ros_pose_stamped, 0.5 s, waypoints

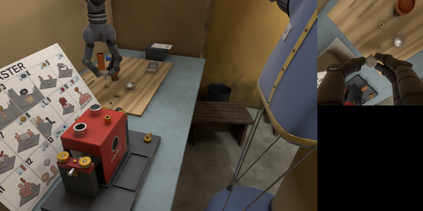R 748 -41 947, 0 -1 -100, -75 -66 0, 22, tips 0 -22 176, 15 22 178, -15 23 178. Camera 420 673 1293, 13 -83 -55, -98 -18 3
pose: {position: {x: 0.7478, y: -0.0410, z: 0.9469}, orientation: {x: 0.912, y: -0.409, z: 0.003, w: 0.003}}
gripper: {position: 0.0217}
thumb: {thumb_x: 0.0000, thumb_y: -0.0221, thumb_z: 0.1760}
index: {index_x: 0.0152, index_y: 0.0216, index_z: 0.1778}
middle: {middle_x: -0.0152, middle_y: 0.0226, middle_z: 0.1776}

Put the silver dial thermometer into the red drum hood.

pose: {position: {x: 0.6761, y: 0.1237, z: 1.0154}, orientation: {x: 0.910, y: -0.414, z: 0.003, w: 0.003}}
gripper: {position: 0.0070}
thumb: {thumb_x: 0.0000, thumb_y: -0.0145, thumb_z: 0.1731}
index: {index_x: 0.0152, index_y: 0.0148, index_z: 0.1758}
middle: {middle_x: -0.0152, middle_y: 0.0177, middle_z: 0.1761}
